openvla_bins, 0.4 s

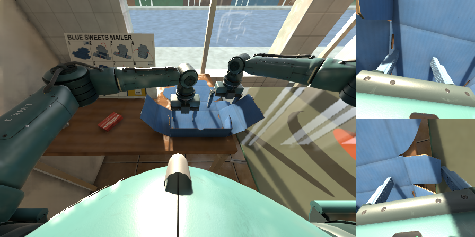R 212 -64 592, -6 65 76, 100 4 5, 109. L 27 0 537, 0 66 75, 100 1 -1, 74. Base. Head 0 49. Camera 418, 0 -66 -75

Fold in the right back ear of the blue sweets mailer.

119 112 111 128 116 139 255 128 128 128 128 128 128 173 128 128 128 128 128
